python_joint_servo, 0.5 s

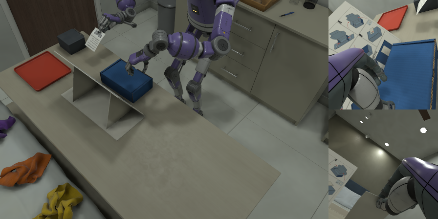R joints 60 72 -73 123 -60 -66 120, 529 -270 165, 90 -3 -44, 44 -2 90, 0, tips 15 41 124, 17 51 125, 7 45 63, -10 42 56. L joints 88 32 -50 87 68 -73 -5, 597 85 150, -3 -2 -100, -68 74 0, 40, tips 15 -19 124, 21 -75 125, 4 -75 125, -12 -75 122. Torso joints 417. Base. Camera 1312 852 1121, -49 -41 -77, -66 75 3
right.servo_j([1.048, 1.254, -1.282, 2.153, -1.047, -1.143, 2.088])
right.gripper.move(0.000)
right.move_thumb(0.015, 0.041, 0.124)
right.move_index(0.017, 0.051, 0.125)
right.move_middle(0.007, 0.045, 0.063)
right.move_ring(-0.010, 0.042, 0.056)
left.servo_j([1.531, 0.556, -0.873, 1.520, 1.180, -1.280, -0.091])
left.gripper.move(0.040)
left.move_thumb(0.015, -0.019, 0.124)
left.move_index(0.021, -0.075, 0.125)
left.move_middle(0.004, -0.075, 0.125)
left.move_ring(-0.012, -0.075, 0.122)
torso.move(0.417)
base.move(0.000, 0.000, 0.000)

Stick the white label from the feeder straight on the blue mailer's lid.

right.servo_j([1.121, 0.873, -1.307, 2.107, -0.957, -1.250, 1.749])
right.move_thumb(0.016, 0.050, 0.120)
right.move_index(0.018, 0.041, 0.121)
left.servo_j([1.587, 0.510, -0.851, 1.322, 1.328, -1.318, -0.385])
torso.move(0.418)
